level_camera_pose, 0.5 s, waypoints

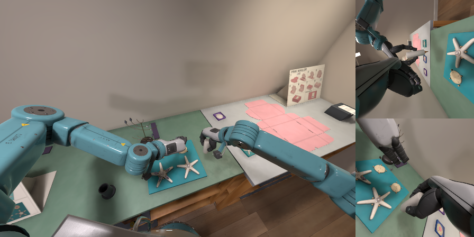R 133 474 308, -2 100 0, -44 -1 90, 21, tips 15 28 124, 22 64 126, 4 63 125. L -6 448 316, 2 63 78, -99 11 -7, 8, tips 15 -36 124, 21 -58 126, 4 -59 126. Base. Head 10 44. Camera 649, 0 70 72, 100 0 0
R533619327498600500456499590021t500500500i500500500m500500500 L498612329502563578401511493008t500500500i500500500m500500500 B500500500 E500500

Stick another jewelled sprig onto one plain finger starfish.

R549615329501600500466500594006t501508498i499494498m500499500 L506614326501570571401511490006t500499500m500501499
